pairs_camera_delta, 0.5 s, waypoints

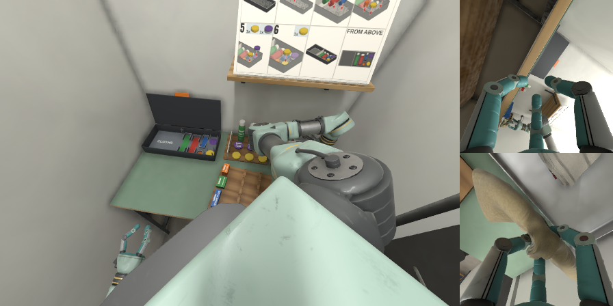R 387 47 754, 0 64 77, 99 -11 10, 15, tips 0 -10 147, 27 12 145, 4 6 144. L -362 320 670, 12 -78 61, -87 -38 -32, 33, tips 0 25 147, 21 -12 147, -22 -12 147. Base. Head -42 52. Camera 1538, 0 -61 -79

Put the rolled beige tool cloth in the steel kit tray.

R: position x=+7 y=-27 z=+26 rotation rx=+0.2 ry=+0.2 rz=-0.1 grip=+6 thumb thumb_x=+0 thumb_y=+28 thumb_z=-19 index index_x=-30 index_y=-14 index_z=-16 middle middle_x=+26 middle_y=-22 middle_z=-28 | L: position x=+0 y=+0 z=+0 rotation rx=+0.1 ry=+0.0 rz=+0.0 grip=+1 thumb thumb_x=+0 thumb_y=+0 thumb_z=+0 index index_x=+0 index_y=+0 index_z=+0 middle middle_x=+0 middle_y=+0 middle_z=+0 | base forward=+0 left=+0 turn_left=+0.0
